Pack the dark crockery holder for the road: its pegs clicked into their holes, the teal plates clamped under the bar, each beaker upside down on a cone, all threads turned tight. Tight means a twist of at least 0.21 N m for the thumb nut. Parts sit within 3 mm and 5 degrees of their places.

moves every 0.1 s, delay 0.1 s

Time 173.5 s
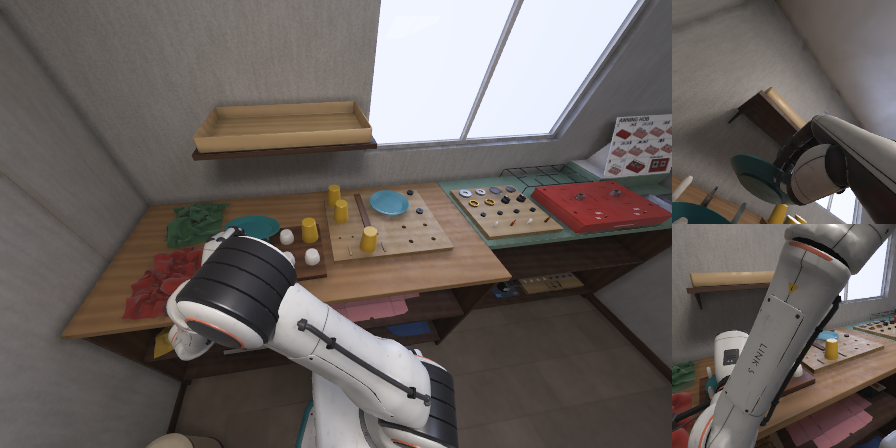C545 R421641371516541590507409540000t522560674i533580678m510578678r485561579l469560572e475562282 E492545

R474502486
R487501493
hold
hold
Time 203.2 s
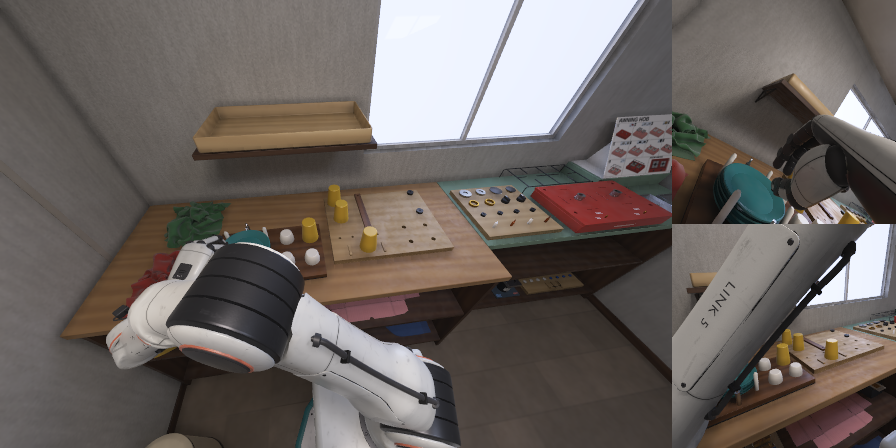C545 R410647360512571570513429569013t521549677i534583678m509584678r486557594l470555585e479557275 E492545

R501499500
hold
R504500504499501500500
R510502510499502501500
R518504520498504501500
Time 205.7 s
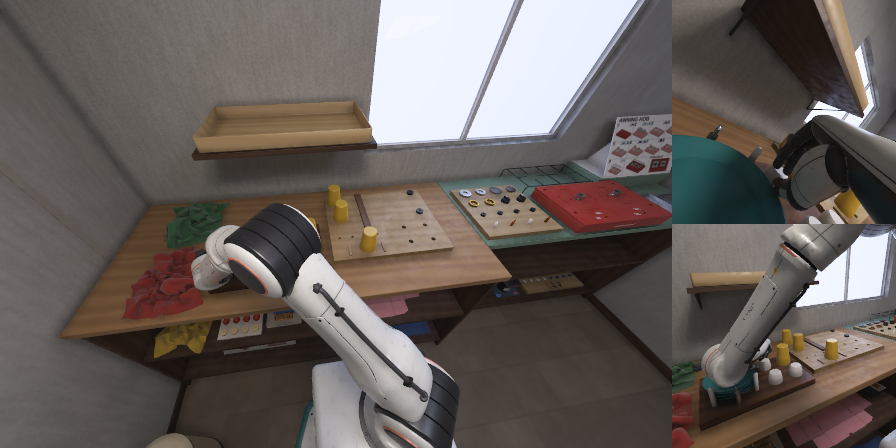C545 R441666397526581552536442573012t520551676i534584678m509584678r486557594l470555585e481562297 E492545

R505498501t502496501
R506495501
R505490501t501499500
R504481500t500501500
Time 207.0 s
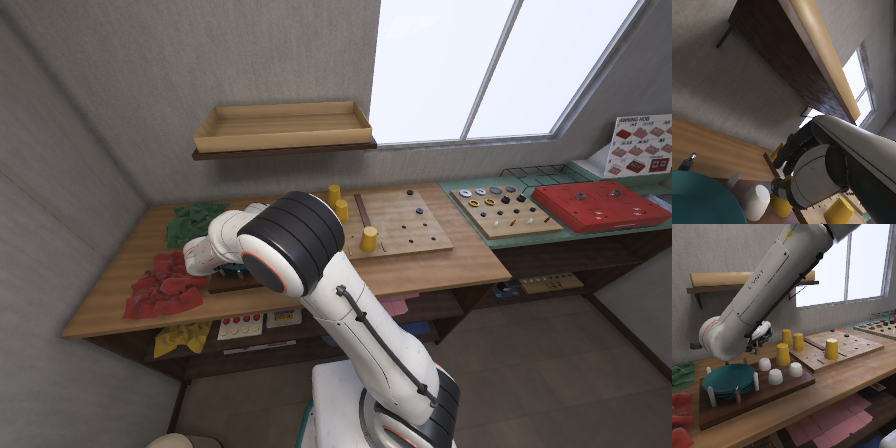C545 R443651397526581552536442573014t521549677i534584678m509584678r486557594l470555585e489555293 E492545

R478502492
R463503489
R454503487
R450502485500501500500
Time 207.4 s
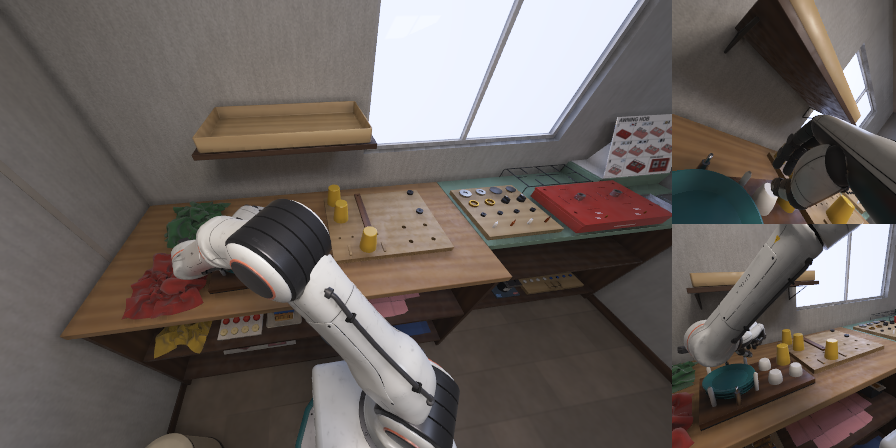C545 R433651395526581552536442573014t521549677i534584678m509584678r486557594l470555585e483559293 E492545

R448501485
R449503485
R450506485
R452509485
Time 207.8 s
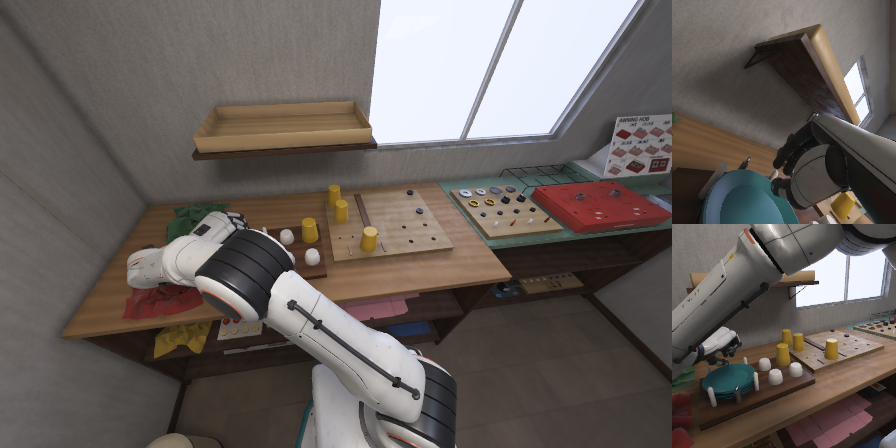C545 R411653389527581552537442572014t521549677i534584678m509584678r486557594l470555585e470572292 E492545

R453511486
R463511489501498501500
R476511493
R489513497
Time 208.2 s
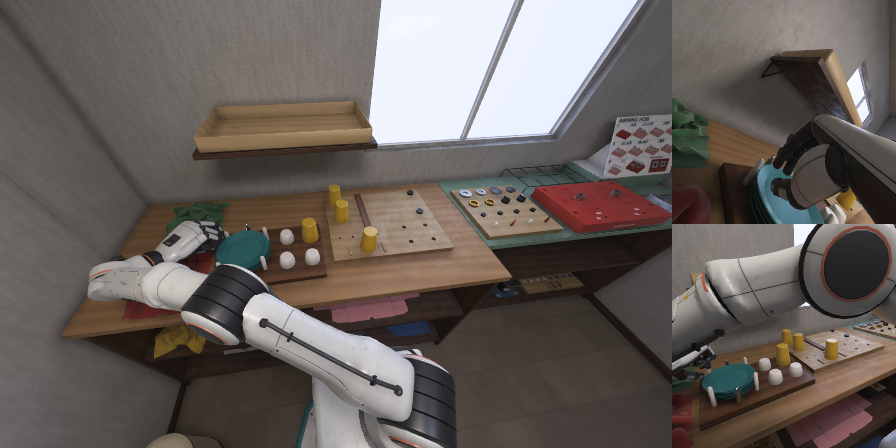C545 R391657383527581552537441572014t521549677i534584678m509584678r486557594l470555585e459590291 E492545

R498516499
R502515501
R503511500
R504506500
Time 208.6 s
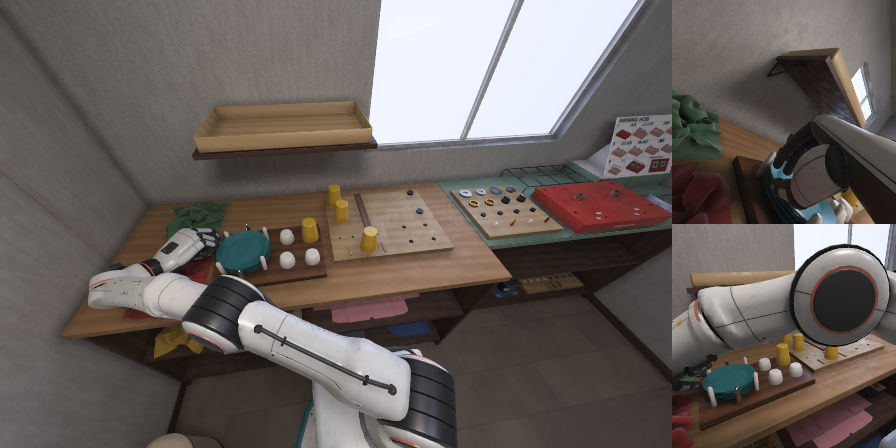C545 R388664383526581553536441572014t521549677i534584678m509584678r486557594l470555585e456596291 E492545

R505502500
R505499501
R505498501
R505498501
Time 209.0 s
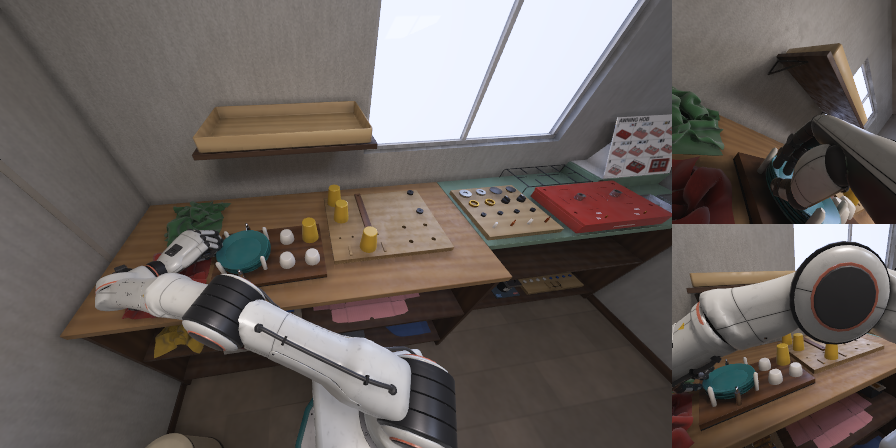C545 R389666383526581553536441572014t521549677i534584678m509584678r486557594l470555585e457595291 E492545

R505499500
hold
Rt500500499
R498498499
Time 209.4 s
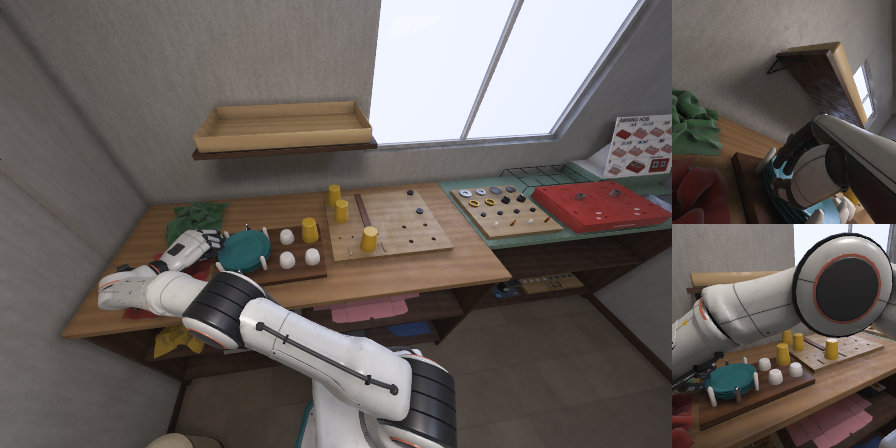C545 R391666383526581553536441572014t521549677i534584678m509584678r486557594l470555585e457593291 E492545

R495497498
R495494498
R497489498
R498478499t500500501
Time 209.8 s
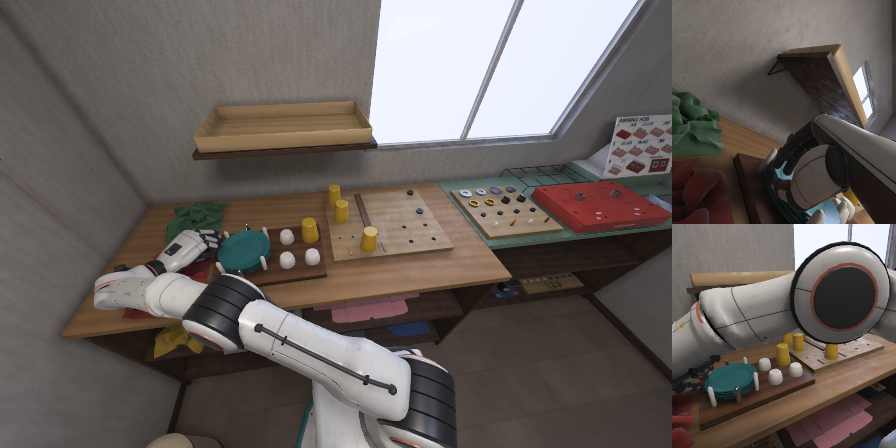C545 R389665383526581553536441572014t521549676i534584678m509584678r486557594l470555585e456595291 E492545

R499468499
R501466499
R501473499
R501485499
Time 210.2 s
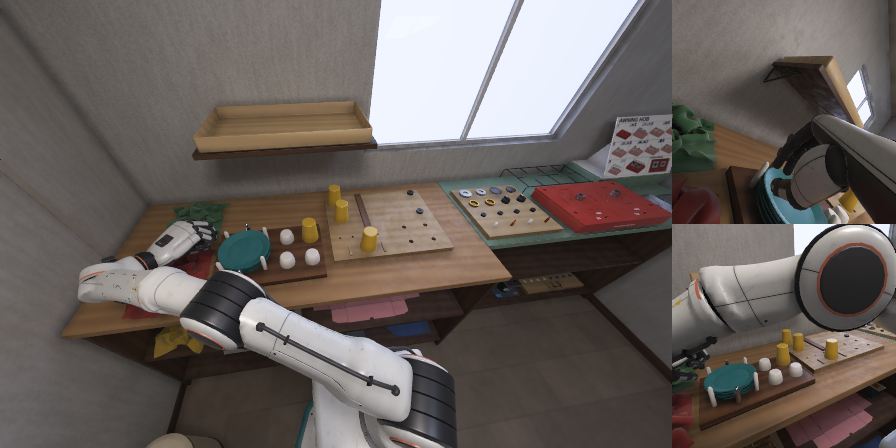C545 R388654383526581553536441572014t521549677i534584678m509584678r486557594l470555585e458591290 E492545

hold
hold
hold
Rt500498500i500504501m500499500
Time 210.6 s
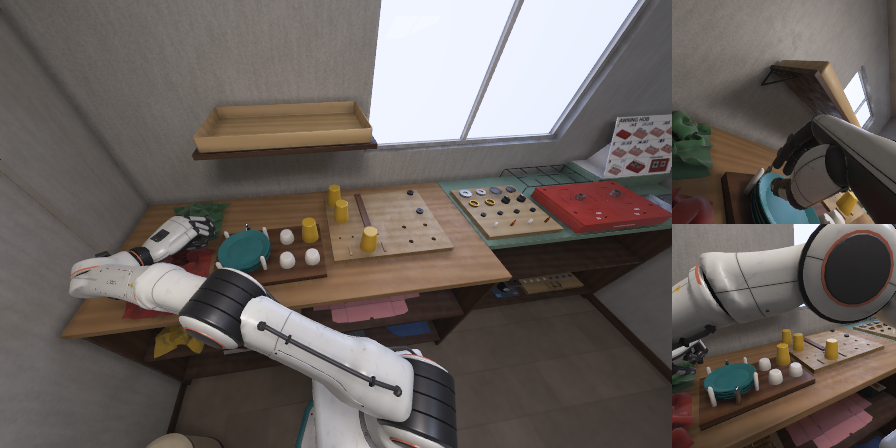C545 R388650383526581553536441572014t521549677i534584678m509584678r486557594l470555585e458589290 E492545

Rt499485503i499520504m499490491
Rt499462503i495542503m499476465
Rt500446500i491552499m500479444
Rt501454496i492543495m501491443
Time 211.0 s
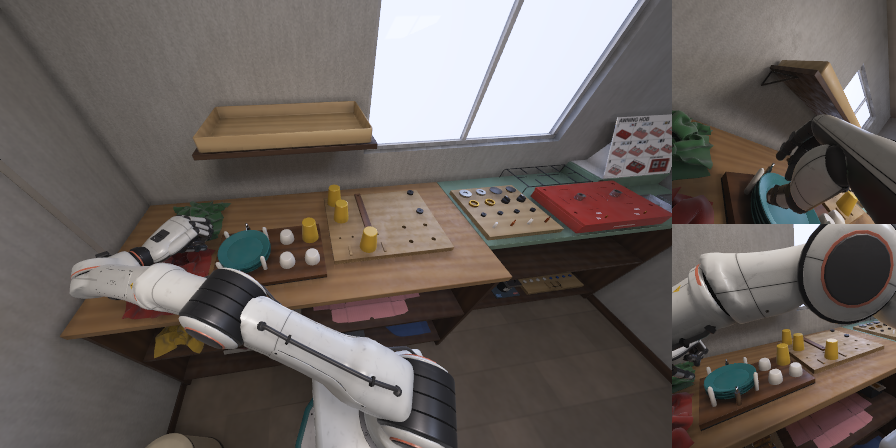C545 R388650383526581553536441572045t520523681i531615682m507564654r486557594l470555585e458589290 E492545

Rt501471495i492524494m501500467
Rm501500488
Rm500501495
Rm500501497
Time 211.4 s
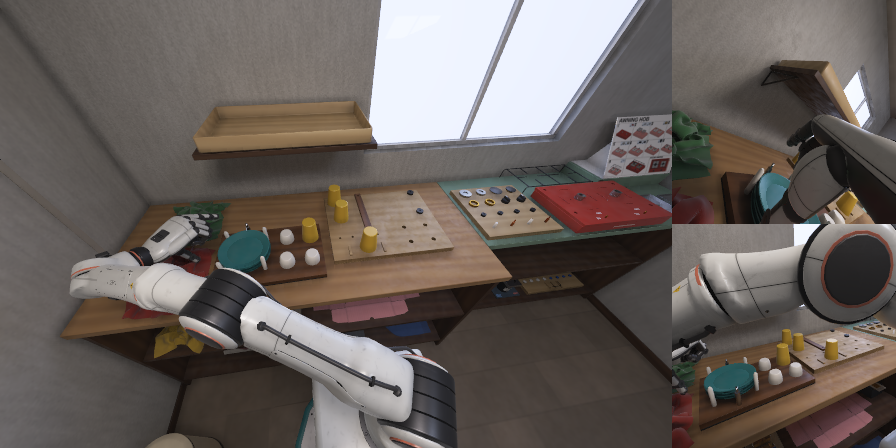C545 R388650383526581553536441572098t521485675i522649676m509560609r486557594l470555585e458589290 E492545

R504497501500499500500t500507501i500495502
R509495505500498500500t500512501i500489502
R517495511500495500500t500516501i500489502
R526497516499492500500t500513500i500490500
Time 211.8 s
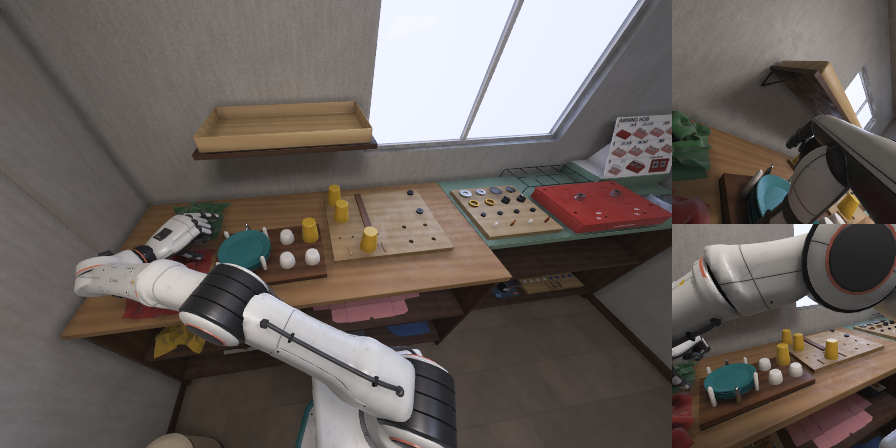C545 R390649385525581554534441573085t521494677i521640678m508562606r486557594l470555585e460587290 E492545

R534499519499489500500t500512500i500489500
R539501519499487500500t500513500i500489500
R544502518498486500500t500514500i500489500
R547502516498485500500t500512500i500489500
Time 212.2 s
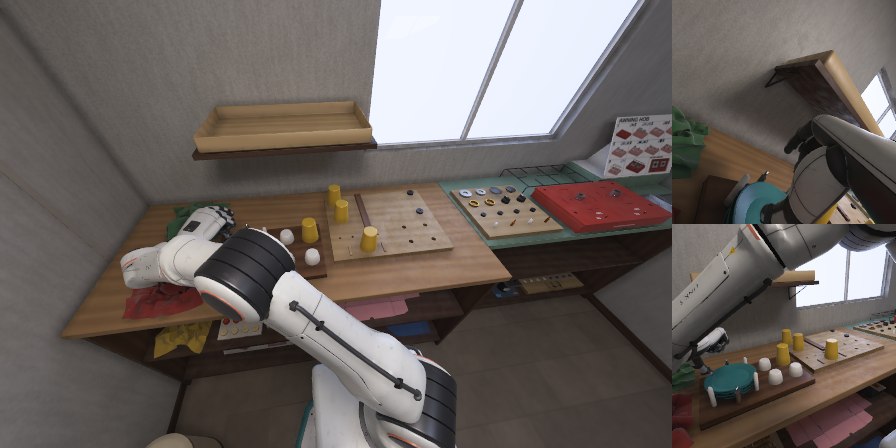C545 R404650393516581556520442579062t521511677i521626678m508562606r486557594l470555585e472568292 E492545

R550501513498484499500t500509496i500489500
R552501509497484499500t500508491i500489494
R551500506497484499500t501509483i500489486
R549500505498485498500i502488479
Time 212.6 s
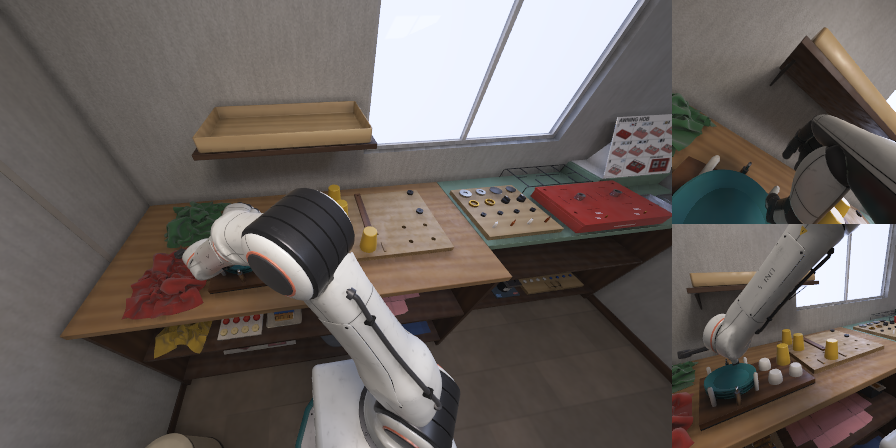C545 R424651398504583555500445584040t522525670i522611675m508562606r486557594l470555585e492552291 E492545

R546500504498486498500t500503491i502490485
R543500503498487498500t501506493i501496492
R540499503498489498500t501505496i500498499
R536499504498490498500i500499500
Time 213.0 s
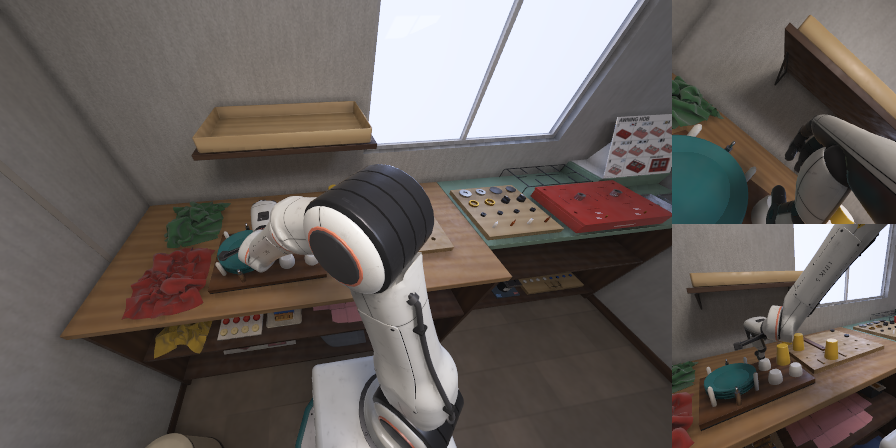C545 R443652399496585552480448583027t523532656i523600656m508562606r486557594l470555585e509543288 E492545

R534500505498491499500
R533500506499492499500
R531499507499492498500
R529499507499493498500
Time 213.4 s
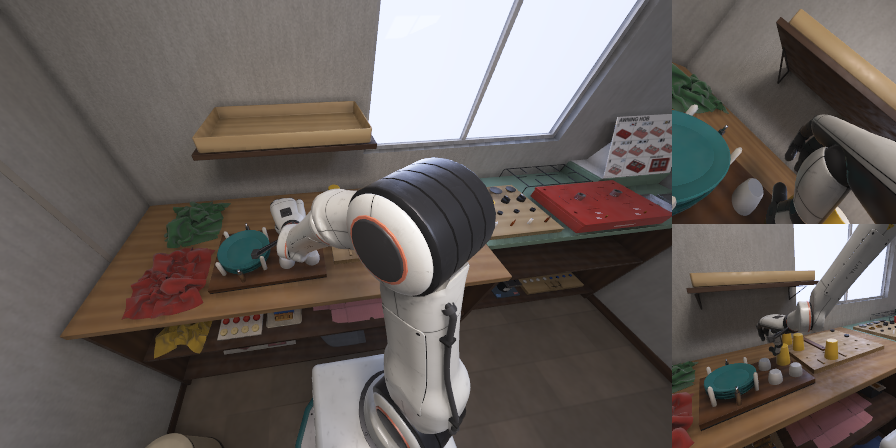C545 R457653401491586550467450580025t523534655i524599657m508562606r486557594l470555585e519539286 E492545

R528500508499494499500
R526500509499494499500
R527501511499494498500
R527501513499495498500
